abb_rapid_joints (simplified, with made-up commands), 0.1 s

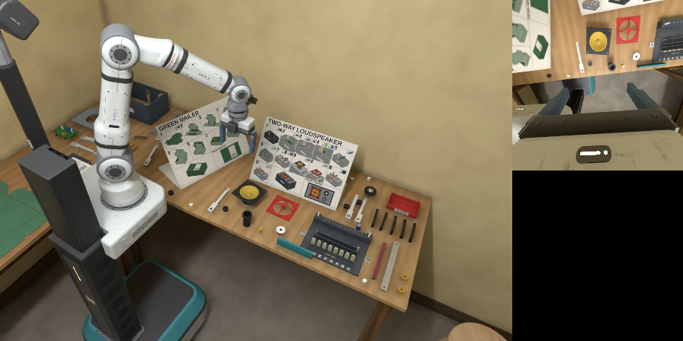R joints 43 8 115 -1 57 -44, 367 -288 1168, -1 -1 -100, 3 -100 1, 110. Torso joints 599. Base. Camera -514 -850 2012, 64 35 -68, 52 -85 5
MoveAbsJ [42.7,7.6,115.4,-1.1,57.3,-43.9], v10, fine, tool0;
g_MoveTo 110.0;
Set_torso [599.0];
Set_base [0.0,0.0,0.0];

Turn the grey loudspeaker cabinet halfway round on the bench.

MoveAbsJ [35.7,7.5,115.7,-0.4,56.8,-37.7], v400, fine, tool0;
